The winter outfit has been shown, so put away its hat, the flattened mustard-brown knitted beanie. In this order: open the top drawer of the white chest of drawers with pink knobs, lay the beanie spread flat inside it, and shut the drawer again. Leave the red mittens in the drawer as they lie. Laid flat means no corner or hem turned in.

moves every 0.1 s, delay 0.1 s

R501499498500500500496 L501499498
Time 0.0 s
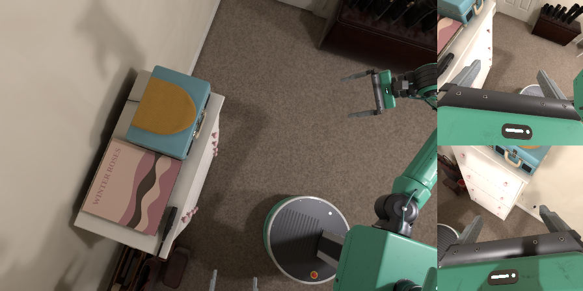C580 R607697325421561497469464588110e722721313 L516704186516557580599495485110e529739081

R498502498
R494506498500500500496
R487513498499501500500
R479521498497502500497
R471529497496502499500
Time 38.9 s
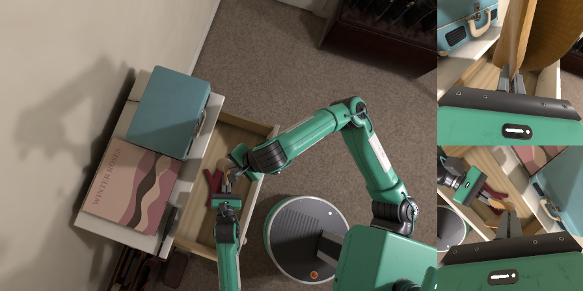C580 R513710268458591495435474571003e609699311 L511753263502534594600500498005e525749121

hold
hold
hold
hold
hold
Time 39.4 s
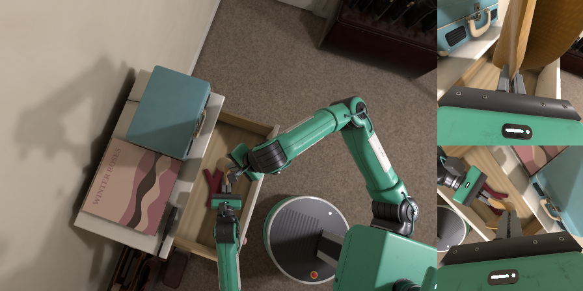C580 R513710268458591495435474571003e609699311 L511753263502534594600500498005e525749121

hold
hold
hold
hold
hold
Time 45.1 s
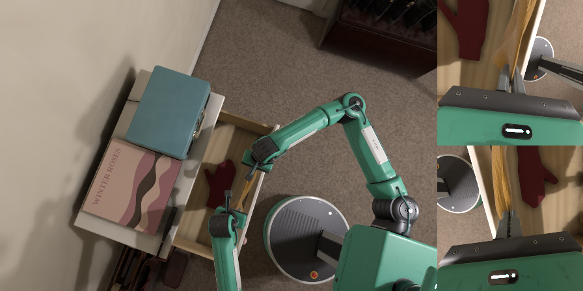C580 R537762270491596475406500534003e623726325 L524762229532593516592472474005e525723130

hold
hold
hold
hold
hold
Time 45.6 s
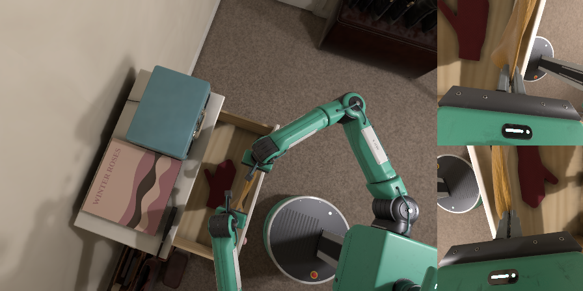C580 R537762270491596475406500534003e623726325 L524762229532593516592472474005e525723130

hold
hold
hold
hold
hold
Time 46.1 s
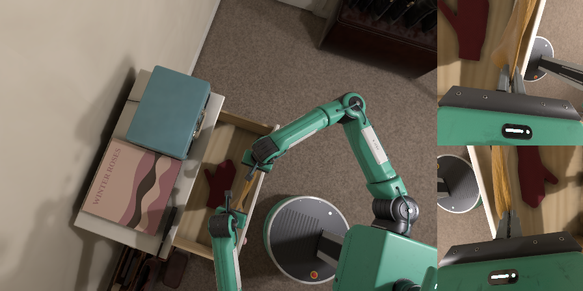C580 R537762270491596475406500534003e623726325 L524762229532593516592472474005e525723130

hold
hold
R503502499 L502502497
R505506498 L504505496
R507512498 L506511496501500500500
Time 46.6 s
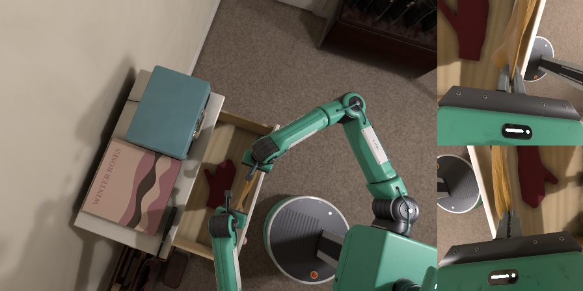C580 R537762270491596475406500534003e623726325 L524763229532593516592472474005e525723129

R508517498 L507516496
R507522498e504507502 L506522496501500502500
R503526499e501508501 L502526497502500503500
R496527501e496510499 L496527500503500504500
R489527504501500501500e492510497 L489526502503500505500
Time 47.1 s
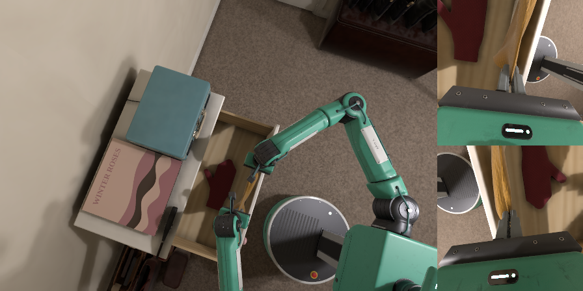C580 R540772269491596475406500534003e626730327 L527772228530594517593475474005e524727127

R484526506 L483526504503500506500
R480525507502500501500 L479524506503500507500
R479525508502500501500 L478524506503500508500
R478524509 L477524506504500509500
R477524509502500501500 L476524506504500509500
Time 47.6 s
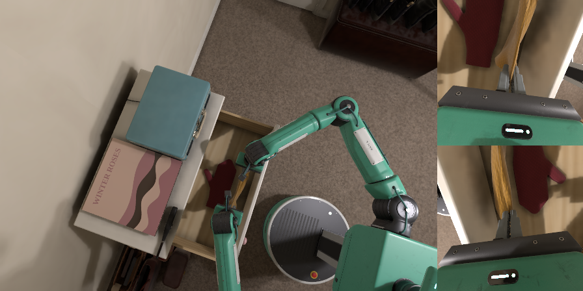C580 R531786271489596475406498534003e621735325 L518786231520596520595485473005e524733128

R476524509502500502500 L475524506504500508500
R477525508 L475524507504500508500
R477525509 L476524507504500509500
R477525509502500501500 L476524507504500509500
R477524509502500502500 L476523506504500509500
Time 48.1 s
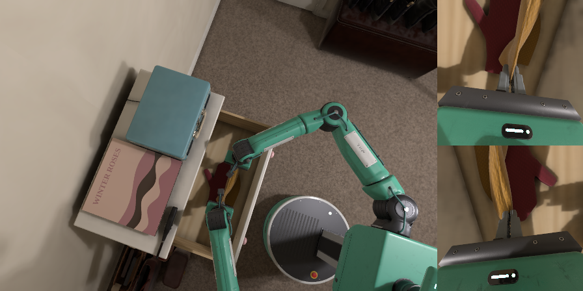C580 R519799275488596476406496534003e613741320 L506799235507597524596500473005e524739131

R479522508 L477521506503500508500
R483518507 L481517505503500507500
R488513505502500501500 L487513503502500505500
R492508504 L491507501502500504500
R496503502 L495502499
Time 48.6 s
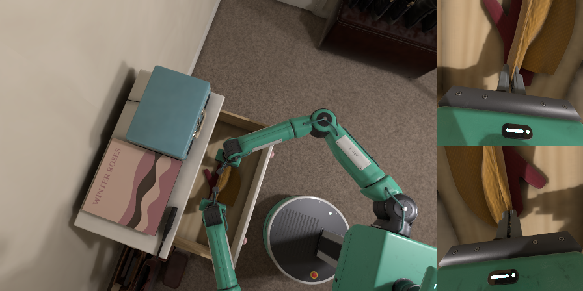C580 R510809278486596476406495534003e607746315 L496809238497596528596511473005e526744134

hold
L499499498
hold
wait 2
R495499503502500505500 L493499500503500506500
R490500505504500510500 L486499502505500511500e499497497
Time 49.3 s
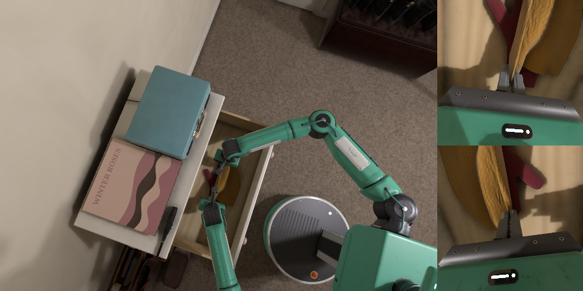C580 R508811279485596477406494533003e606747315 L495811238495596528595513473005e526744135

R487500507505501512500 L481499504506500514500
R485500507506501513500 L478499504506500515500
R484501508506500513500 L478500504506500515500
R484501508505500513525 L479499504506500514523
R484500509505501511500 L480499504505500512500
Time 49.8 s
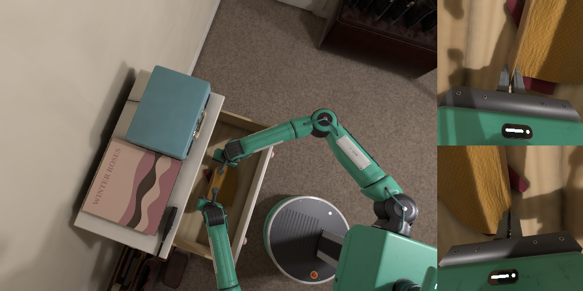C580 R501812281466592483409473532003e608748316 L486812241475590535590535474005e525743133

R483498507504501508500 L482499504504500510500
R484498504502500505500e491500494 L485499504502501507500
R487499504501500504500 L487499503501500504500
R494496503 L493496500501500502500
R501492502 L499493496
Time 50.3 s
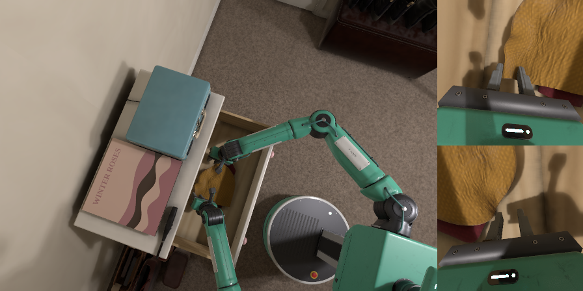C580 R493812285454588487414460531028e607749315 L476812243462584539584549476028e526744135

R507486503 L504486491
R512480505500500499500 L506481487500500499500
R517472506499500497500 L511473483500500497500
R521466505499500495500 L515468480499500495500
R525460504498500493500 L519461479497500492500
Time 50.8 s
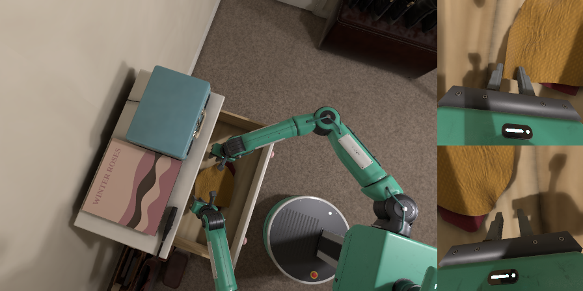C580 R497805288455588487414461532028e611745318 L478805239463584539584548476028e524740129

R528457503497500490503 L523460479496500489500
R529454504495500487500 L524459479495499486500
R528453504494501485508 L523460480495499484496
R528454506493501485500 L522463481495498483500
R527454508493502487511 L524468482496496483494
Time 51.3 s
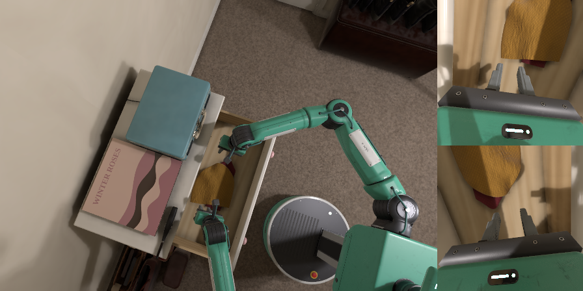C580 R510783291472594481408480534039e616735322 L489785229480592534592529475027e523729119

R527454513492504492500e510482504 L526472484497492485500e501485492
R526454516492505496510 L529477486499488489497e501486489
R525454519492507500500 L531483488501485493500
R524455520492508502500 L532488489503483496497
R521460519493507504500 L531492491504482499500
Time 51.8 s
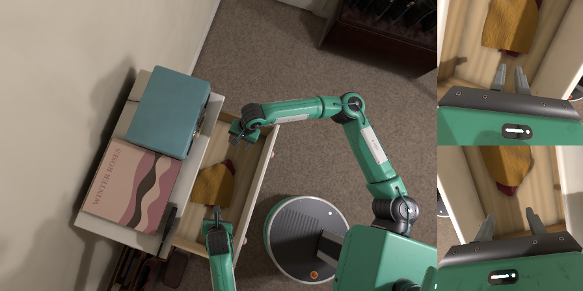C580 R524759298482594470409496542060e625726326 L503772221496595530599507490018e524721113

R518466516494506504500 L530494491504481501496
R512475511496505503500 L530496492504481501500
R508483506497503501500 L530495492505481501500
R504492502499501500500 L530496492505481501500
L529495491504481501496
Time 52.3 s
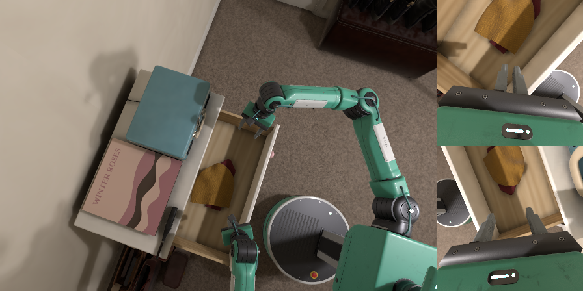C580 R532744307474589463414496551060e635724329 L519769218484593534597508524011e525717106

L530495491504481501500
L530495491504482501495
L530496491504482502500e502488508
L529497492504481502500
L527500492505481502500
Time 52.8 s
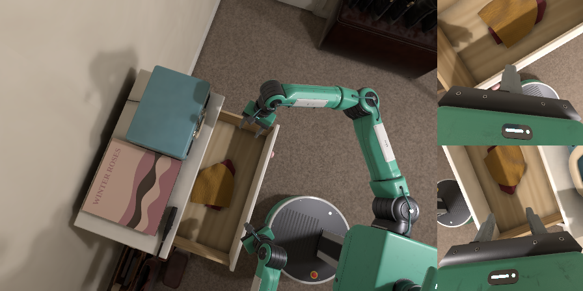C580 R532744307474589463414496551060e635724329 L534767214470590533583508555000e526711106

L524503493506482503500
L519509494506483505500
L515514496506483506500
L510520498507484507500e499508525
L506523500508485509500e499512527
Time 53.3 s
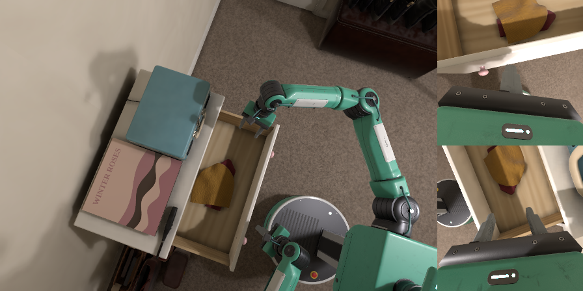C580 R532744307474589463414496551060e635724329 L545770212454584529561506579000e526710115

L504527500509486510500e499519529
L503528500509487510500e500522530
L501526500508488510500
L500523500506490508500
L500516500504493506500
